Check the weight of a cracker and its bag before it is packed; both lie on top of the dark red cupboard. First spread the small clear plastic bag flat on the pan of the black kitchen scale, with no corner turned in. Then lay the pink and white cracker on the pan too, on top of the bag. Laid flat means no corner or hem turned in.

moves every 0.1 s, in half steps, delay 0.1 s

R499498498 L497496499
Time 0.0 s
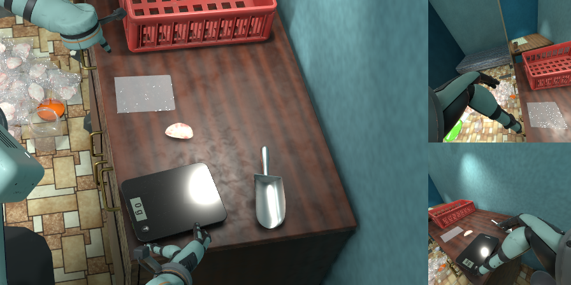C555 R509797397464561570590501544081t513490603i518589604m503590605e500802288 L463783509536590525560498420081t513510603i518411604m503411605e391737499

L497498499499498498500
L502502499497494495500
R497496499 L506506503492488491500e512506509
L513514506486478483500e515508510
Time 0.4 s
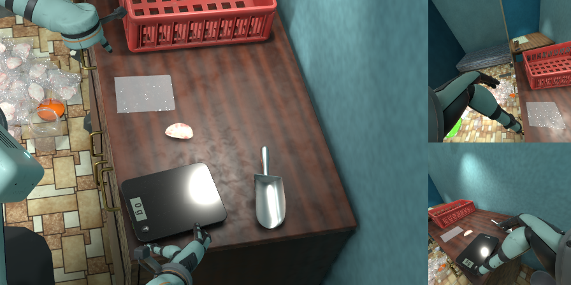C555 R509797397464561570590502544081t513490603i518589604m503590605e500802288 L463784509537590524563495422081t513510603i518411604m503411605e391738500

L518520511480466477500e521514516
L521528513475456473500e524520521
L525534516472444468500e526526525
L526544517467432466500e529532527
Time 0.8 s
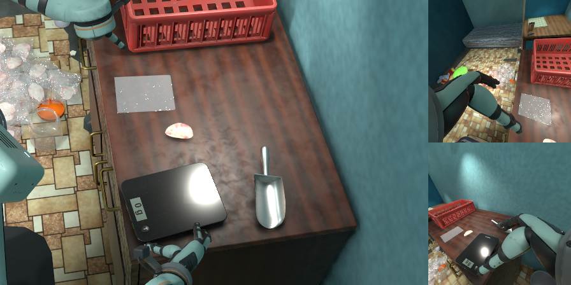C555 R509797397464561570590502544081t513490603i518589604m503590605e500802288 L469790512547586521579471446081t513510603i518411604m503411605e395740503

L524550518463420468500e529538527
L523558519461406469500e528544528
L518566520459394473500e526550529
L514570520457386481500e523556528
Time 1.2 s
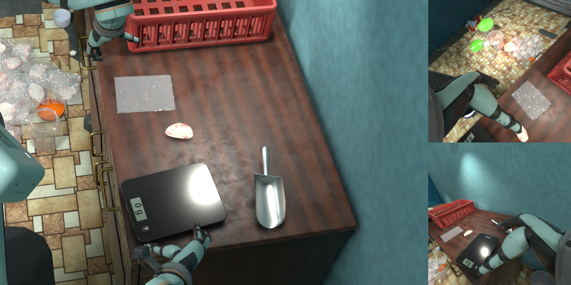C555 R509797397464561570590502544081t513490603i518589604m503590605e500802288 L475802517550581530582445514081t513510603i518411604m503410605e401748508

L508576518455378489500
L504578516452370497500
L502578515452366505500
L499576514450366513500e503568517
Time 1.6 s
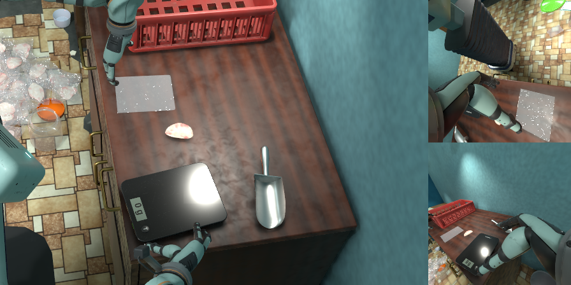C555 R509797397464561570590502544081t513490603i518589604m503590605e500802288 L476820521520592535525461589081t513510603i518411604m503410605e405760514

L495572515449370520500e499572514
L493570516448374525500
L493564520449382527500
L491558524451390528500
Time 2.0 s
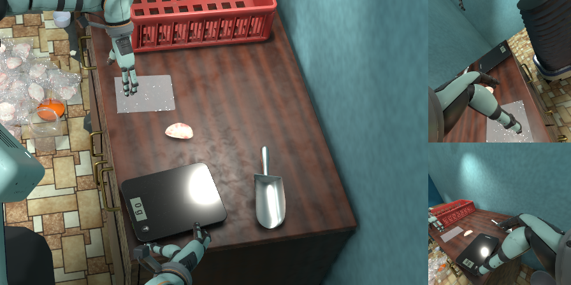C555 R509797397464561570590502544081t513490603i518589604m503590605e500802288 L474837524485599497438493578081t513510603i518411604m503410605e404775517

L489552525453400527500
R498498497 L488544528457414525500
L487536526464428521500
L490530522471442517500
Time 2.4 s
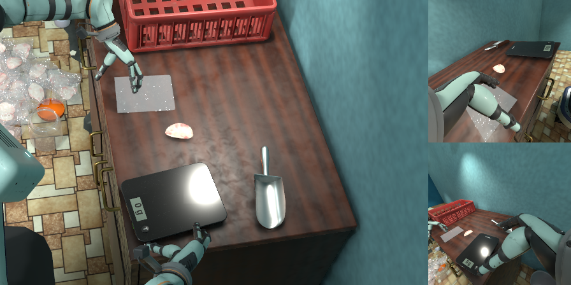C555 R509797397464561570590502544081t513490603i518589604m503590605e500802288 L472848529484585451402494520081t513510603i518411604m503410605e402786517

L489522518477456513500
L493512511486472508500
L495502503495486503500
hold
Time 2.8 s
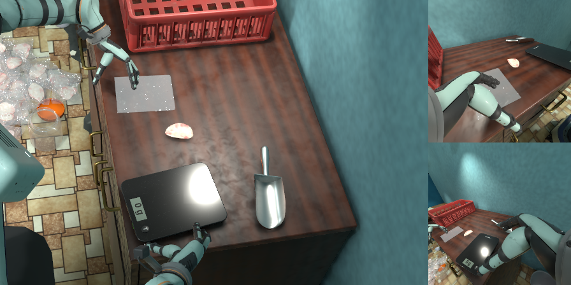C555 R509797397464561570590502544081t513490603i518589604m503590605e500802288 L471853532494576435401486493081t513510603i518411604m503410605e400790516

hold
L499496498
hold
L499498498t500496501i500504501m500505500
L498502497t500490503i500506502m500504501
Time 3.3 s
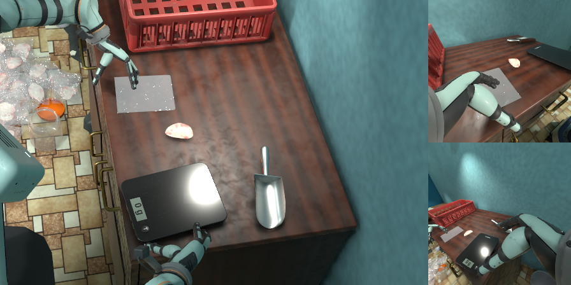C555 R509797397464561570590502544081t513490603i518589604m503590605e500802288 L471853532494576435401486492081t513510603i518411604m503411605e399790516

L498504497t500499500i500501500m500502500
L496504498t500494501i500504501m500501500
L496504498t500483502i500511502m500506500
L496506498t500499501i500498500m500500499
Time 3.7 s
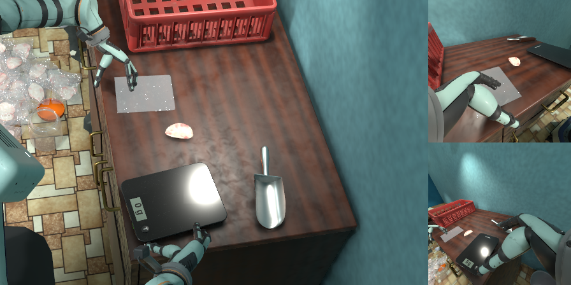C555 R509797397464561570590502544081t513490603i518589604m503590605e500802288 L471854532494576435401486492075t513504605i518419607m503414605e399791516

L498506497t500505499i500494498m500500499
L498504497m500498500
L498504497
L498504497
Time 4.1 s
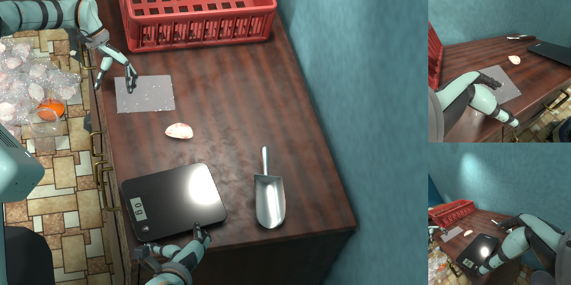C555 R509797397464561570590502544081t513490603i518589604m503590605e500802288 L471856532494576435401486492075t513505605i517419607m504415605e400792516

L499506498
L499506498
L499506498
L498504497
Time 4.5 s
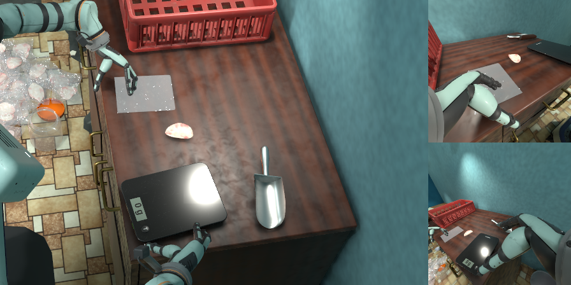C555 R509797397464561570590502544081t513490603i518589604m503590605e500802288 L471858532494576435401486492076t513506604i517419607m504415605e400794516

L496506498
L499496498500500500500
Lm498500500
L498496497m498500500
